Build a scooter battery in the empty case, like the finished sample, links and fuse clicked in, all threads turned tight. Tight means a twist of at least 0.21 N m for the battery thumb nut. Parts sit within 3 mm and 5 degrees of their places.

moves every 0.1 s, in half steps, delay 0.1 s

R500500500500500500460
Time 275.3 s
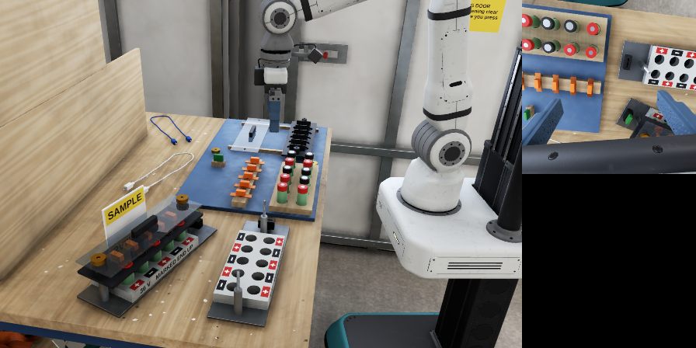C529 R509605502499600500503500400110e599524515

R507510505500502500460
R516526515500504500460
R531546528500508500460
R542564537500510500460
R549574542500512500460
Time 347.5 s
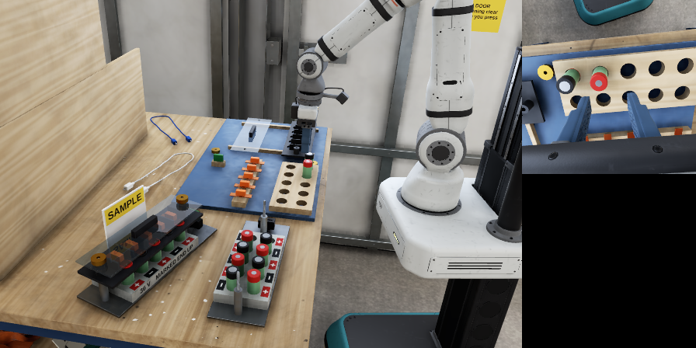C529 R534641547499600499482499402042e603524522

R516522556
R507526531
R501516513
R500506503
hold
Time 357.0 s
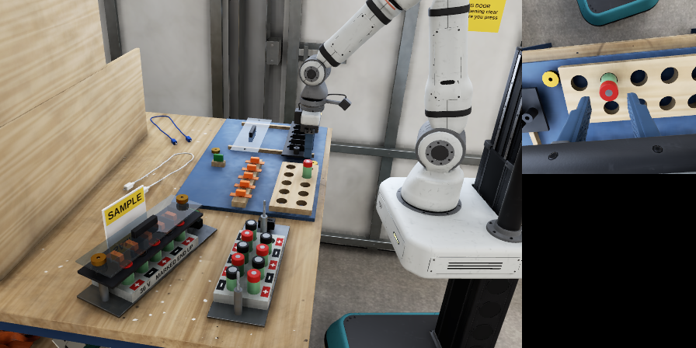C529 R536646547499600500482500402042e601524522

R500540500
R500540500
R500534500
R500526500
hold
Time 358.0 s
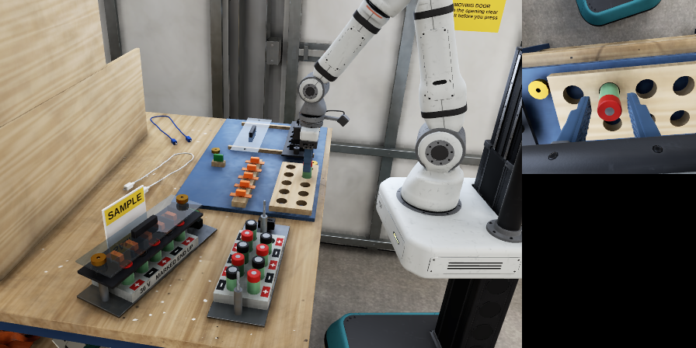C529 R536657547499600500483500402042e592526526

R500500500500500500465
R500500500
hold
hold
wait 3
R500478500
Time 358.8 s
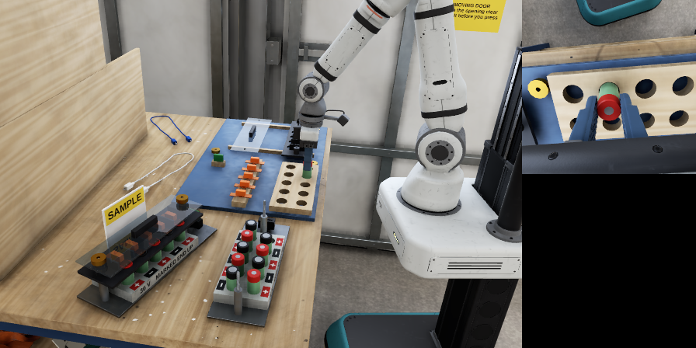C529 R536657547499600500483500401025e592526526

R499452496
R495432480
R487428463
R477446437500502500500
R469472414
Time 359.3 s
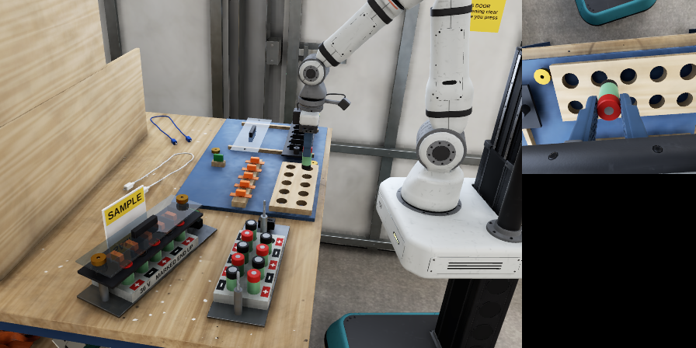C529 R534643541499600501483501402025e602524521

R464492402
R464502400
R464506400
R464508400
R463508398
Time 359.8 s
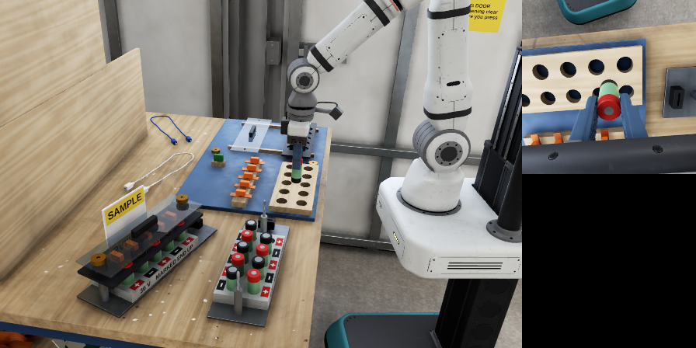C529 R525641515499600501482501402025e599524517

R464508397497502500500
R463508398
R464508400
R464510400
R464510400
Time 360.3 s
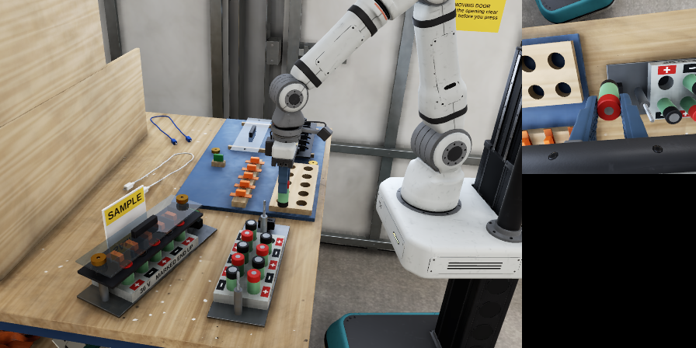C529 R515643488499600500481500402025e588527510

R467516408
R472522420
R481526447499502501500
R488526473
R496518490
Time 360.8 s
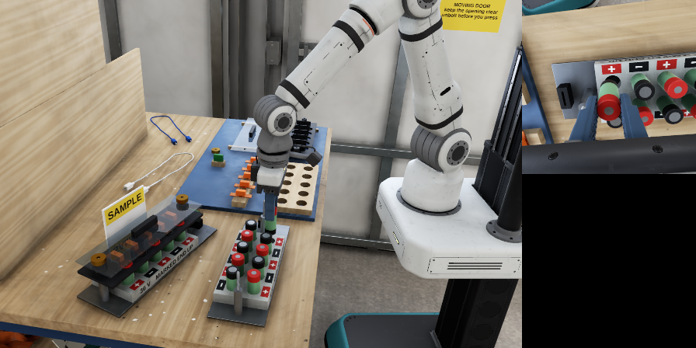C529 R508649468499600500480500402025e577532499

hold
hold
hold
R499508501
R500518500
R500524500
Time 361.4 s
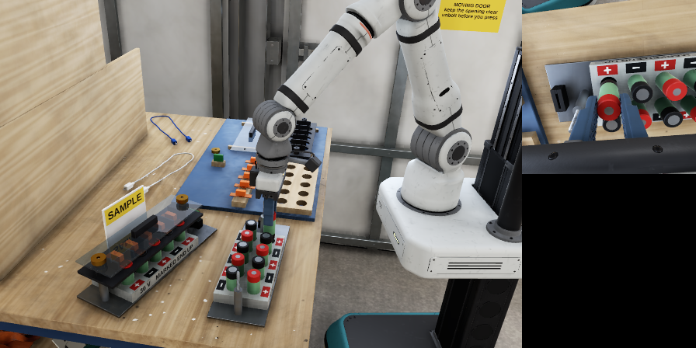C529 R508651467499600499480499402025e575534498

R500524500
R500524500
R500524500
R500516500
hold
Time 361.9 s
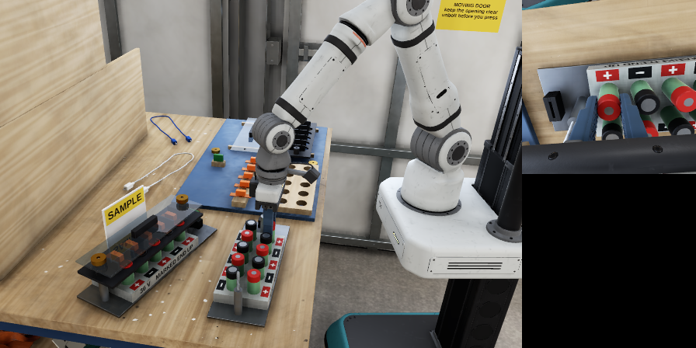C529 R508658467499600499480499402025e571536496

hold
R500500500500500500510
R500500500500500500506
hold
hold
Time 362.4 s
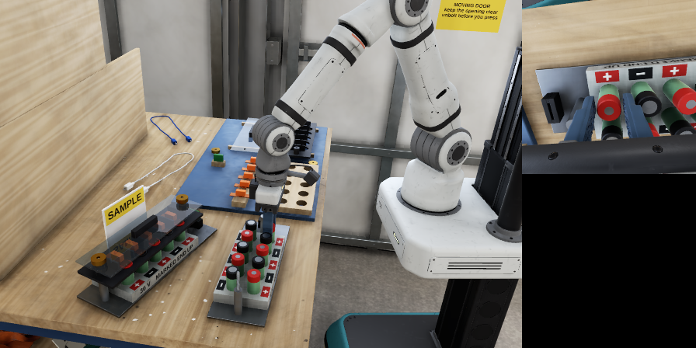C529 R508658467499600499480499402035e571536496

R501500501
hold
R500500500
hold
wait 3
R501476501
